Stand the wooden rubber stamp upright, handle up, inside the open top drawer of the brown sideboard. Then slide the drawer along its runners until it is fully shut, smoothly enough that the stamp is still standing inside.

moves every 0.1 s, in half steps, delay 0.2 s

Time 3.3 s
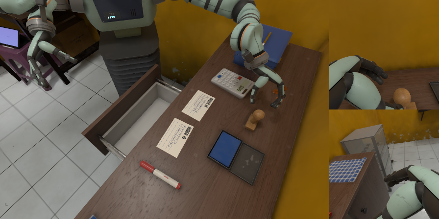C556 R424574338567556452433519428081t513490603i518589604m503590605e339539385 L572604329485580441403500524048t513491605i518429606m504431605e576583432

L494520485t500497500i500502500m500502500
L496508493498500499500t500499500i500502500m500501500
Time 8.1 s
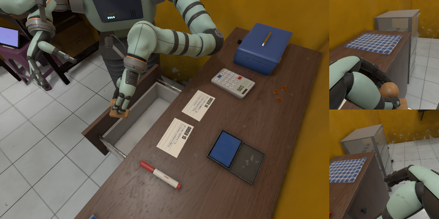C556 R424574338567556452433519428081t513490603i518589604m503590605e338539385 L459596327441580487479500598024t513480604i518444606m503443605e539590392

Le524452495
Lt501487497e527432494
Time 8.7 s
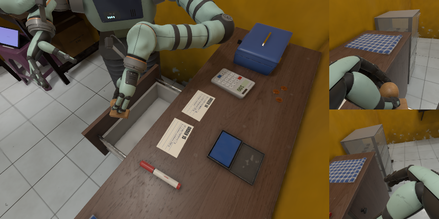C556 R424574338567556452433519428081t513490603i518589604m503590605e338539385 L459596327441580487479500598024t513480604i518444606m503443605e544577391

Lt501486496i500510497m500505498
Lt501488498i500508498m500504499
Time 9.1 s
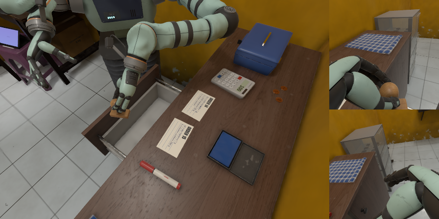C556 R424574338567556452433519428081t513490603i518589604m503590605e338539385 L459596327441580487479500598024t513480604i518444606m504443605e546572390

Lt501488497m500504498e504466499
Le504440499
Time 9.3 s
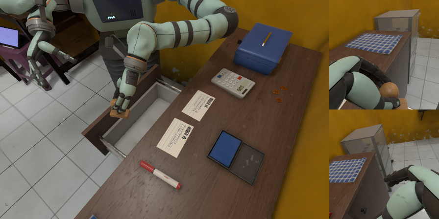C556 R424574338567556452433519428081t513490603i518589604m503590605e338539385 L459596327441580488479500598024t513480605i518444606m503443605e546572390

Lt501487496e499430498
Lt501485496i499509497m500505498e496430499
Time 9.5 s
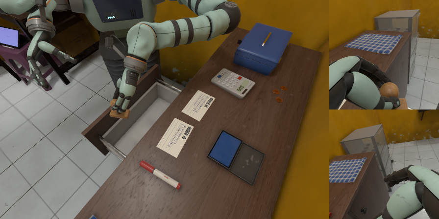C556 R424574338567556452433519428081t513490603i518589604m503590605e338539385 L459596327441580487479500598024t513480605i518444606m503443605e546568390

Lt501484496i499510497e492434500
Lt502483495i500511496m501506498e490452501
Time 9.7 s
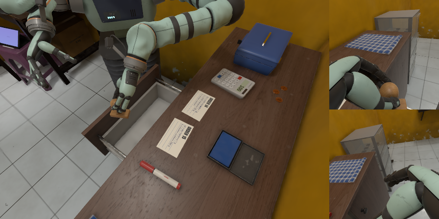C556 R424574338567556452433519428081t513490603i518589604m503590605e338539385 L459596327441579487479500598024t513480604i518444606m503443605e546560390

Li500511497
Lt501488497i500508498m501504499
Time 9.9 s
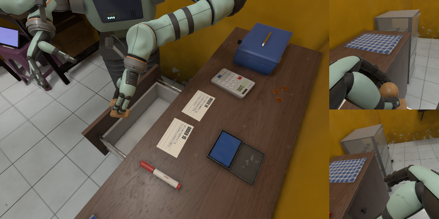C556 R424574338567556452433519428081t513490603i518589604m503590605e338539385 L459596327441579487479500598024t513480604i517444605m503443605e546553390

hold
hold
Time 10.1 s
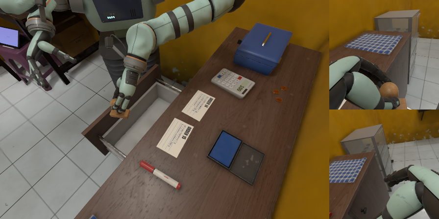C556 R424574338567556452433519428081t513490603i518589604m503590605e338539385 L459596327441580487479500598024t513480604i518445605m504443605e545550391

L498514499500498500500
L496538495500494500500
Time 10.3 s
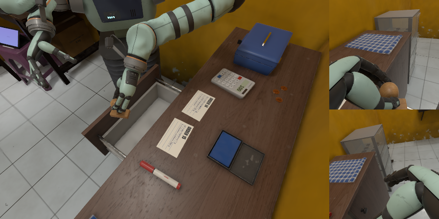C556 R424574338567556452433519428081t513490603i518589604m503590605e338539385 L459596327441580487479500598024t513480604i518444606m504443605e545550391

L493564490498488501500
L492582486498486501500
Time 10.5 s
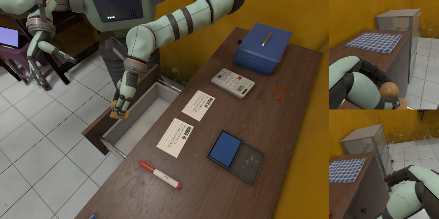C556 R424574338567556452433519428081t513490603i518589604m503590605e338539385 L459599326441580487478500597024t513480604i518444606m504443605e545551390

L492596488498486501500t502487497e472572483
L495604489498488501500t502486496i499510497m500505498e474576489
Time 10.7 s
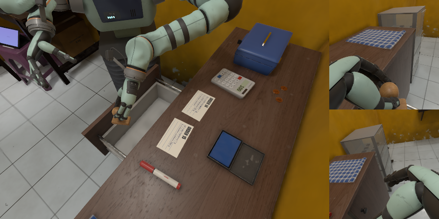C556 R424574338567556452433519428081t513490603i518589604m503590605e338539385 L458607324441579484473500596024t513480604i518444606m504443605e543557389

L496606495t502484496i499511497m500506498e476580497
L500608500500496500500t502483496e480580504
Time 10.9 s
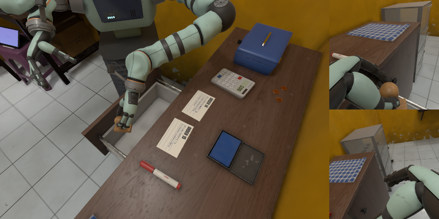C556 R424574338567556452433519428081t513490603i518589604m503590605e338539385 L457619323442579481468500595024t513480604i518444606m504443605e540564387

L501608504e479580508
L501608504e478578511
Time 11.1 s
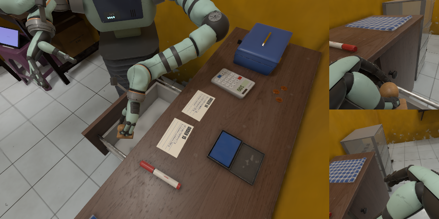C556 R424574338567556452433519428081t513490603i518589604m503590605e338539385 L457631322443579480467500594024t513480604i518444605m504443605e538573386

L501602502498500501500e475572514
L501592502e473566514
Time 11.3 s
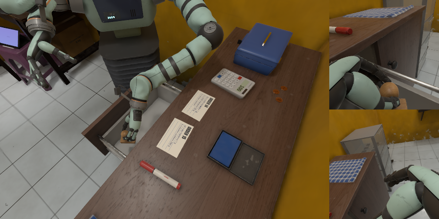C556 R424574338567556452433519428081t513490603i518589604m503590605e338539385 L457643322443579480466500594024t513480604i518444606m504443605e536581387

L502572501e477552513
L503550503e482536509
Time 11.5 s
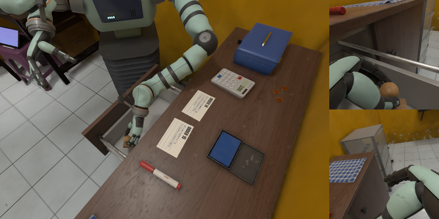C556 R424574338567556452433519428081t513490603i518589604m503590605e338539385 L457654322443579480466500594024t513480604i518444606m504443605e533589388

L501530504
L501518502t501488497i500509498m500505499
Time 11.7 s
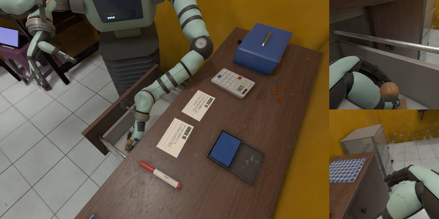C556 R424574338567556452433519428081t513490603i518589604m503590605e338539385 L457662322442579480466500594024t513480604i518444606m504443605e531595390

L501508502t500496499i500503499m500502499
Lt500501500i500499500m500499500
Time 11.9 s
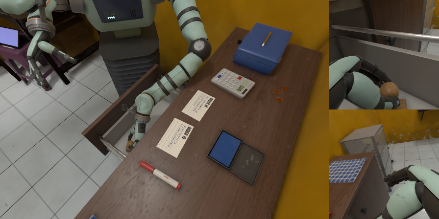C556 R424574338567556452433519428081t513490603i518589604m503590605e338539385 L457665322443579479466500594024t513480604i518444606m504443605e529598391

Lt500501500
Lt500501500i500498500m500498500
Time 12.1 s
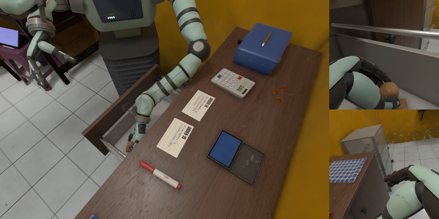C556 R424574338567556452433519428081t513490603i518589604m503590605e338539385 L457666322442579479466500594025t513481604i518444606m503443605e529599391

Lt500502500i500498500m500497500
Lt500505500i500493500m500494500
Lt500506500i500493500
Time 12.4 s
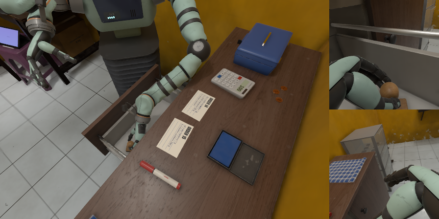C556 R424574338567556452433519428081t513490603i518589604m503590605e338539385 L457666322443579479466500594028t513482605i518442606m503442605e529599391

Lt500503500
hold
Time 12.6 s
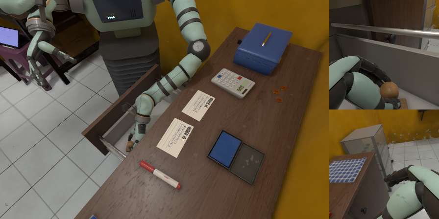C556 R424574338567556452433519428081t513490603i518589604m503590605e338539385 L457666322443579479466500594031t513483605i518440606m503439605e529599391

hold
hold
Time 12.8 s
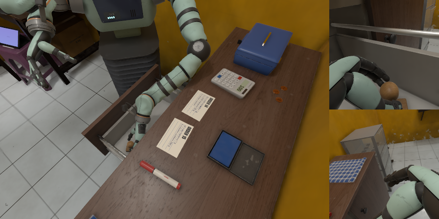C556 R424574338567556452433519428081t513490603i518589604m503590605e338539385 L457666322443579479466500594039t513487605i518435606m503436605e529599391

R497506505504502499500 L502476501t500502500i500499500m500498500
R493516506510506497500 L502454501t500506500i500495500m500494500
R490526507518510497500 L501430502m500494500e517456487
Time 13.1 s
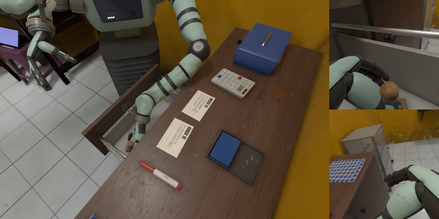C556 R424574338567556452433519428081t513490603i518589604m503590605e338539385 L457666322443579479466500594039t513486605i518435606m503436605e529599391

R484536511524512495500 L499410502e520440482
R481542512526512495500 L499394502e522430483
